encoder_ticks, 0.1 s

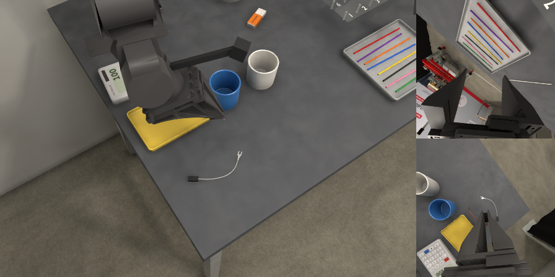R joints -2 6 98 59 68 105, 437 -212 959, 28 37 -89, 95 -27 18, 9. L joints -12 -25 129 44 80 30, 320 303 918, 54 -5 -84, -52 76 -39, 75. Camera 744 -347 1489, -44 17 -88, 36 93 0
2021,2122,3168,2716,2818,3237,9,1913,1766,3520,2543,2964,2393,75

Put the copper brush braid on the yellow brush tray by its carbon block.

1961,2041,3258,2728,2804,3176,6,1913,1766,3520,2543,2964,2393,75
